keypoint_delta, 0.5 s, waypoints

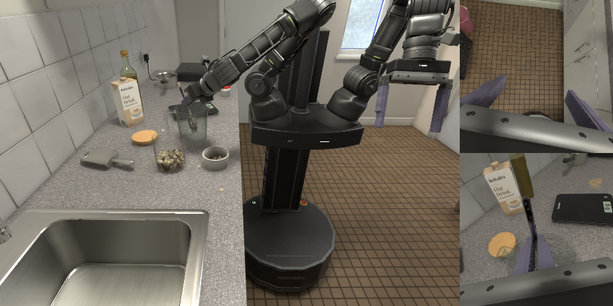R -159 346 907, -58 58 58, 70 0 71, 8. L 416 262 544, -8 91 -41, -98 0 18, 110. Camera 506, 0 53 85, 100 0 0

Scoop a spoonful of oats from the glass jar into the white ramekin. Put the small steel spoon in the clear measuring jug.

R501539501509511499498511488 L500500500
